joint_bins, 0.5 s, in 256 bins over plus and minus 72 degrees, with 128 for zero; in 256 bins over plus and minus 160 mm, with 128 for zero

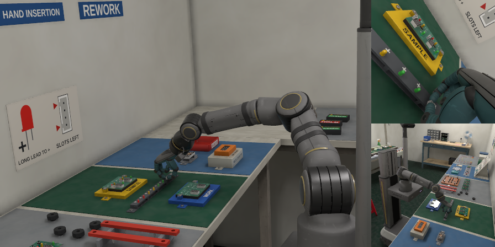R joints 64 58 68 82 -73 38 12, 613 -195 13, 6 -17 -98, 100 4 5, 0, tips 14 30 90, 16 45 91, 5 37 59. Torso joints 453. Camera -210 995 527, 51 -83 -23, -86 -51 -7

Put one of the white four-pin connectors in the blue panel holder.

128 128 128 128 128 128 128 0 128 127 129 128 129 129 128 128 126 128
